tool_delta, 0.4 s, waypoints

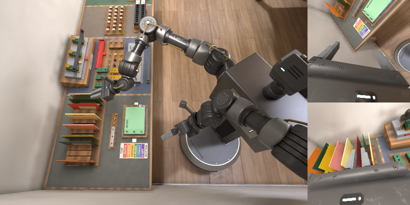R -360 885 416, -92 37 -13, -10 11 99, 15. L 59 778 176, -60 78 -15, 68 61 41, 110. Base. Camera 1063, -3 92 38, 100 3 0

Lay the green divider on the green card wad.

R483508533484504493500 L500500500 B500500500
